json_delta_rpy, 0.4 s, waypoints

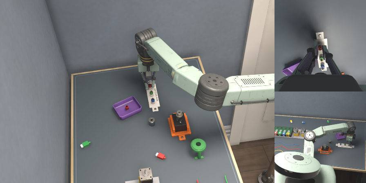R 716 -302 35, 0 0 -100, -98 20 0, 12. Base. Camera 894 790 1190, -7 -67 -74, -98 19 -8

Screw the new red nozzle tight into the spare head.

{"arm": {"position": {"x": 0.0, "y": 0.0, "z": 4.6}, "grip": 0.00}, "base": {"forward": 0.5, "left": -0.1, "turn_left": 0.0}}
